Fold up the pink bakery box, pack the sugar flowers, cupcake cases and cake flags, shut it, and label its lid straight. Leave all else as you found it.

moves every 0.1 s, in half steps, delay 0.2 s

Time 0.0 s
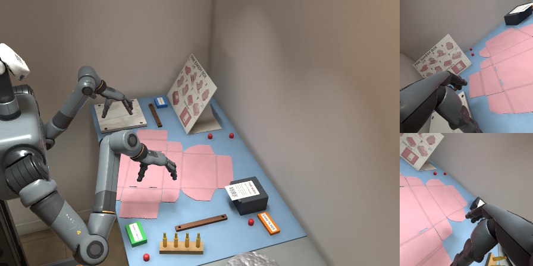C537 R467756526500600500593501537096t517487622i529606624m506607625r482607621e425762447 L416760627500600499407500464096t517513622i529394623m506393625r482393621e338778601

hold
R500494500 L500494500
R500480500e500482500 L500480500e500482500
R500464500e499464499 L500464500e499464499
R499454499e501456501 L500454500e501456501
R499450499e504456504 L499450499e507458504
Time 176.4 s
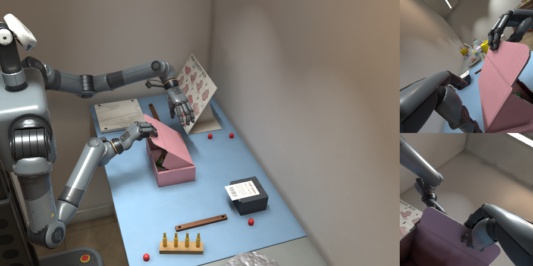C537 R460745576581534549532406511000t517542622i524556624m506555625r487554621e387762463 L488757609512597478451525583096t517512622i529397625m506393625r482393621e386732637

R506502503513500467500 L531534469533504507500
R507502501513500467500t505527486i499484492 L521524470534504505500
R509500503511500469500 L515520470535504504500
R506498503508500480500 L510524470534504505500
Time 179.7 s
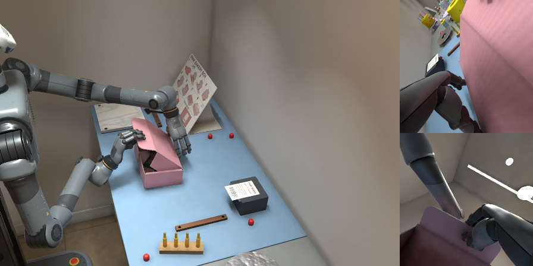C537 R448748572586496551496400499000t517546621i525559625m506558625r486558621e387761461 L482774593503596527454478586096t517513622i529394623m506393625r482393621e386728621

R514516506501500496500
R518516507503500491500 Li500499499
R518522507501500496500 L496506499
R516526507
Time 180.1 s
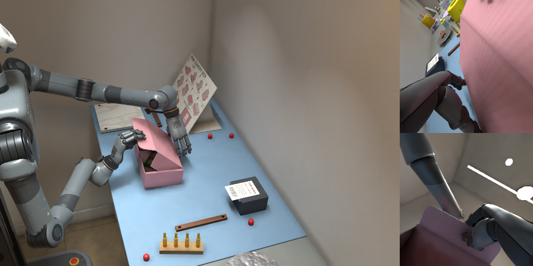C537 R448748572586494551494400498000t517546621i525559625m506558625r486558621e387761461 L482774593504596527453478586096t517513622i529394623m506393625r482393621e386728621

Li500499499
R511516506497500506500 Li500499499
Li500498499
R510512504
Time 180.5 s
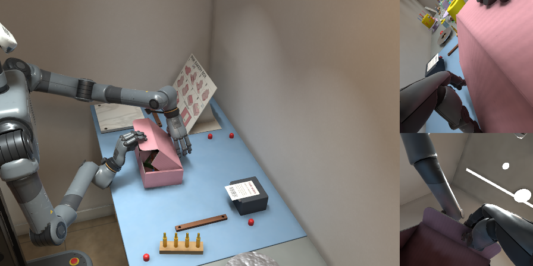C537 R450750572586491551491400497000t517545621i525558624m506558625r486558621e389761463 L482774593503596526454478586096t517513622i529395624m506393625r482393621e386728621

Li500497498
Li500496498
R509512503t504524487i499485494m500487494r500496498
R507516501497500509500t504522489i499487495m500488495 Li500496498
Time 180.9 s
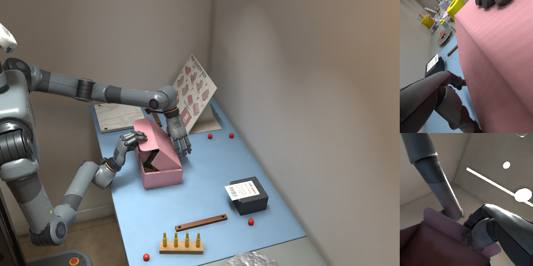C537 R450750572586492551492400497000t517544622i524558624m506558625r486558621e389761463 L482774593503596526454478586096t517513622i529394624m506393625r482393621e386728621

R506522500496500513500t504520490i499488495r500496499 Li500496498
R507528501496500510500t504519491i499489496r500497499 Li500496498
R514532503i499490496m500489496 Li501495497
R520534506499500507500t503519491i499492497
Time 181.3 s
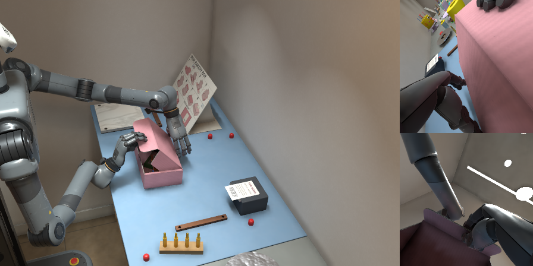C537 R449752572586496551496400499000t517543622i524557624m506558625r486559621e387761462 L482774593503596526454478586096t517513622i529393623m506393625r482393621e386728621

R523534506497500511500t503515494i500494498m500491497r500498499
R517534503492500523500t501505498i500498499m500495499r500498500
R511534503487500533500t500499500i500499500m500498499r500499500
R507532501487498538500t500499500i500499500m500496499r500497499e463502483
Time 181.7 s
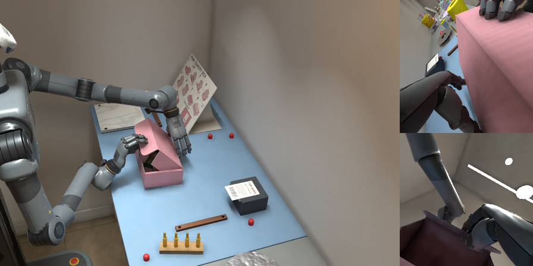C537 R451755573587498550498400499002t516542622i525558624m506562626r486562621e386762463 L482774593504596527453478586096t517513622i529392623m506393625r482393621e386727621

R504530499488498541500t501501499i500499499m500495498r500497498e460502483
R504528499488498541500t501504498i500500499m500494498r500496498
R504528499488498541500t502501498i500505499m500495497r500498498
R501528499488498541500t502496498i501512501m500498497r500502498
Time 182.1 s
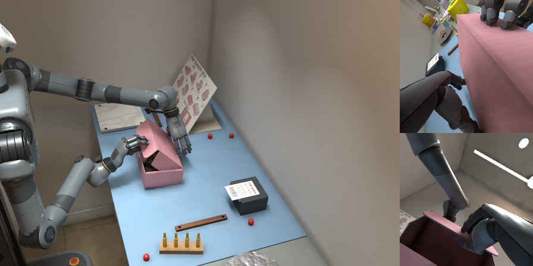C537 R449758572585517549517402506016t515532624i525560625m506570628r486569623e380762460 L482774593503596527453478585096t517513622i529392623m506393625r482393621e386727621

R501528499489498537500t503496498m500497497
R504516499494498525500i501506501m500496497r500502498
Rt500497500i500501500m500498498r500503500
Rm500501500
